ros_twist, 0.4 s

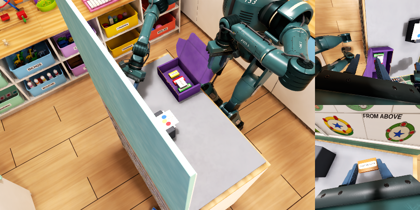R 683 -57 884, 62 28 -74, 43 -90 1, 54. L 318 126 1009, 14 -1 -99, 95 -29 14, 45. Base. Camera 869 644 1859, -23 -48 -85, -85 52 -6

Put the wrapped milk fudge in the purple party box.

right_twist: {linear: {x: -0.237, y: -0.002, z: 0.062}, angular: {x: 0.00, y: 0.01, z: 0.88}}
right_gripper: {position: 0.045}
left_twist: {linear: {x: 0.000, y: 0.000, z: 0.000}, angular: {x: 0.00, y: 0.00, z: 0.00}}
left_gripper: {position: 0.045}
cmd_vel: {linear: {x: 0.000, y: 0.000}, angular: {z: 0.000}}
